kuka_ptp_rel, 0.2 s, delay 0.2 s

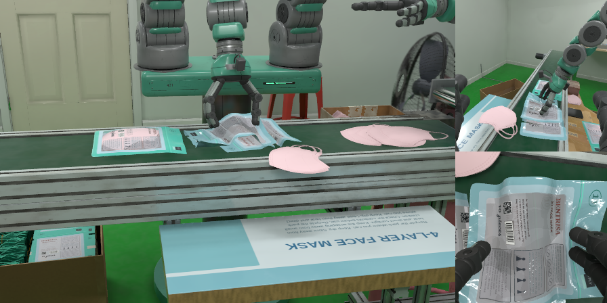R joints -11 8 -11 30 42 7 65, 601 -72 852, 34 3 -94, 19 -98 4, 83, tips 0 -52 147, 12 48 147, -12 48 147. L joints 18 11 28 23 30 29 -29, 577 257 1088, 30 -95 -7, -95 -30 6, 126, tips 0 75 145, 12 -74 147, -12 -74 147. Camera 1744 -261 1219, -92 14 -36, 15 99 2

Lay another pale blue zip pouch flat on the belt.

R: PTP_REL {A1 -0.23, A2 0.18, A3 0.42, A4 0.14, A5 -0.09, A6 -0.40, A7 -0.40}
R: GRIP(89.0)
